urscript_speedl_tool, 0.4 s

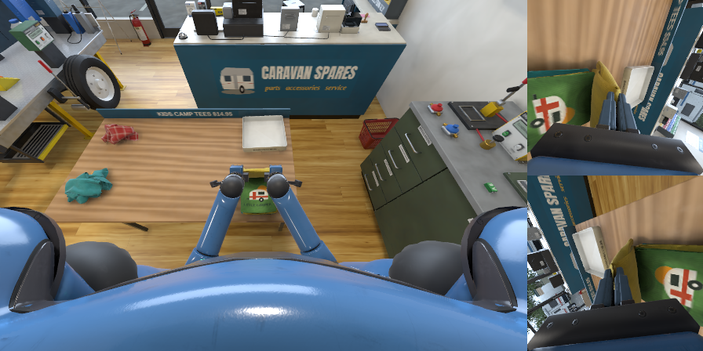R 48 687 419, 0 70 72, 1 72 -70, 8. L -107 688 419, 0 70 72, 0 -72 70, 7. Base. Head 0 60. Camera 870, 0 87 50, 100 0 0

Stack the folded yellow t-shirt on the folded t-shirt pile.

speedl(in_tool([0.004, 0.115, -0.009, 0.07, 0.00, 0.00]), a=5) # right
rq_move(235) # right
speedl(in_tool([-0.003, -0.115, -0.009, -0.06, 0.00, 0.00]), a=5) # left
rq_move(238) # left
set_base([0.000, 0.000, 0.000])
set_head([0.00, 0.00])
